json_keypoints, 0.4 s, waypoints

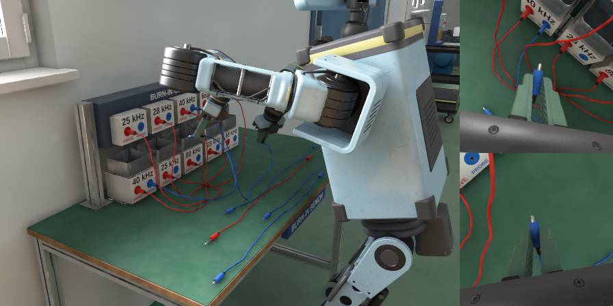R 454 -234 111, 44 -23 -87, -46 -89 1, 11. L 489 132 230, 45 20 -87, 46 -89 4, 11. Base. Camera -240 1129 624, 49 -80 -35, -85 -52 0
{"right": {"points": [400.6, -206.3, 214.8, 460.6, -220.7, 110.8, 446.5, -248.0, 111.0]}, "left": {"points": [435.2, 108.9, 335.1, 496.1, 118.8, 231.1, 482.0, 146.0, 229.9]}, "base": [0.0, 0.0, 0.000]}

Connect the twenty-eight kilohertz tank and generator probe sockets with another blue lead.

{"right": {"points": [506.6, -229.4, 157.3, 565.9, -219.0, 53.0, 566.1, -239.0, 53.1]}, "left": {"points": [525.7, 57.8, 352.8, 585.4, 41.8, 249.4, 585.3, 61.8, 248.2]}, "base": [0.1, 0.0, 0.000]}
